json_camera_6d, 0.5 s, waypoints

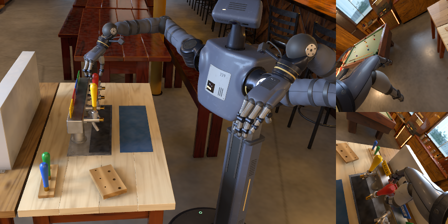R -345 -176 1672, -7 89 45, -66 29 -69, 47, tips 15 16 124, 23 78 126, 6 78 126, -10 40 65, -21 38 57. L 222 32 912, -6 88 47, 82 -22 52, 96, tips 15 12 123, 21 -106 124, 4 -106 125, -13 -107 122, -28 -104 102. Base. Camera 969, 6 -88 -47
{"right": {"position": [-0.345, -0.176, 1.672], "rotation": [0.750, 0.343, -0.565, -0.657, 0.295, -0.693], "gripper": 0.047, "thumb": [0.015, 0.016, 0.124], "index": [0.023, 0.078, 0.126], "middle": [0.006, 0.078, 0.126], "ring": [-0.010, 0.040, 0.065], "little": [-0.021, 0.038, 0.057]}, "left": {"position": [0.222, 0.032, 0.912], "rotation": [-0.564, -0.417, 0.713, 0.824, -0.218, 0.524], "gripper": 0.096, "thumb": [0.015, 0.012, 0.123], "index": [0.021, -0.106, 0.124], "middle": [0.004, -0.106, 0.125], "ring": [-0.013, -0.107, 0.122], "little": [-0.028, -0.104, 0.102]}, "base": [0.000, 0.000, 0.000]}

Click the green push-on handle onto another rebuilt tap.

{"right": {"position": [-0.355, -0.195, 1.623], "rotation": [0.750, 0.343, -0.565, -0.658, 0.295, -0.693], "gripper": 0.048, "thumb": [0.015, 0.016, 0.124], "index": [0.023, 0.078, 0.126], "middle": [0.006, 0.078, 0.126], "ring": [-0.010, 0.040, 0.066], "little": [-0.021, 0.039, 0.059]}, "left": {"position": [0.222, 0.032, 0.913], "rotation": [-0.564, -0.417, 0.713, 0.824, -0.218, 0.524], "gripper": 0.096, "thumb": [0.015, 0.012, 0.123], "index": [0.021, -0.106, 0.124], "middle": [0.004, -0.106, 0.125], "ring": [-0.013, -0.107, 0.122], "little": [-0.028, -0.104, 0.102]}, "base": [0.000, 0.000, 0.000]}
